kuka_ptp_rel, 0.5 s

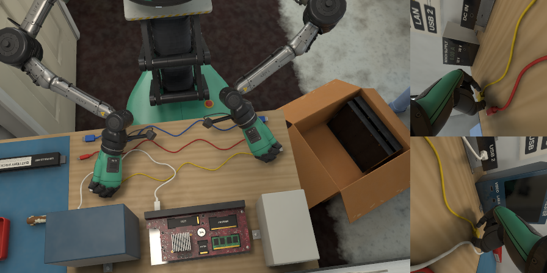R joints 73 43 -82 97 18 -81 44, 598 -245 14, 10 -59 -80, 99 10 5, 14, tips 13 27 124, 15 67 125, 6 44 74, -10 40 66, -21 39 59. L joints 86 44 -101 104 26 -91 63, 551 251 15, 0 59 -80, -99 -9 -6, 13, tips 13 -27 125, 15 -66 125, 7 -43 74, -10 -40 66, -21 -39 60. Torso joints 226. Base. Camera 883 12 1004, -37 5 -93, 13 99 0

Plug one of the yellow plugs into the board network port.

R: PTP_REL {A1 -0.21, A2 0.01, A3 -0.01, A4 -0.31, A5 -0.15, A6 0.36, A7 0.03}
R: GRIP(2.6)
R: SET_thumb({thumb_x -1.0, thumb_y 4.4, thumb_z 0.2})
R: SET_index({index_x -0.1, index_y -4.9, index_z 0.2})
L: PTP_REL {A1 -0.13, A2 0.10, A3 0.01, A4 -0.08, A5 -0.11, A6 0.16, A7 -0.04}
L: GRIP(0.0)
L: SET_thumb({thumb_x -0.4, thumb_y -7.3, thumb_z -0.2})
L: SET_index({index_x 1.4, index_y 6.5, index_z 0.2})
